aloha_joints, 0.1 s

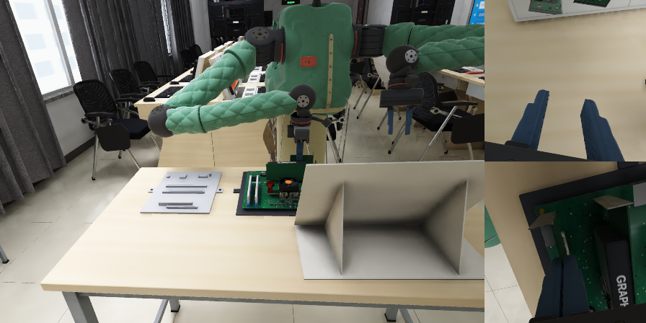R joints 55 48 -70 136 -111 102 -2, 509 -139 885, -1 -1 -100, 99 -11 -1, 0. L joints 91 51 -94 135 -115 81 -117, 619 135 1005, 39 -8 -92, -38 -92 -8, 34. Torso joints 672. Base. Camera 1452 -334 1325, -90 -1 -43, 2 100 -5
[1.590, 0.895, -1.641, 2.357, -2.003, 1.409, -2.042, 0.31, 0.965, 0.834, -1.214, 2.374, -1.933, 1.783, -0.035, 0.00, 0.672, 0.000, 0.000, 0.000]

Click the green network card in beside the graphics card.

[1.590, 0.896, -1.641, 2.358, -2.003, 1.408, -2.042, 0.31, 0.952, 0.833, -1.223, 2.369, -1.954, 1.770, -0.039, 0.00, 0.672, 0.000, 0.000, 0.000]
